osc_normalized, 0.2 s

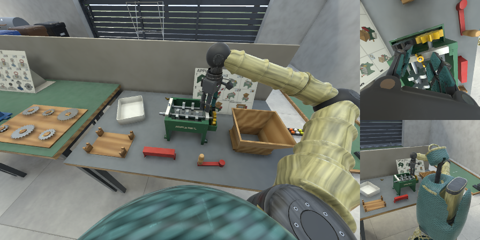R 535 -317 218, -1 0 -100, -51 86 0, 46. Base. Head -19 46. Camera 127 -27 603, 66 -23 -72, -32 -95 0

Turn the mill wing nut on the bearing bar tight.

[0.002, -0.004, 0.000, 0.003, 0.000, 0.444, 0.89, 0.000, 0.000, 0.000, 0.000, 0.000]
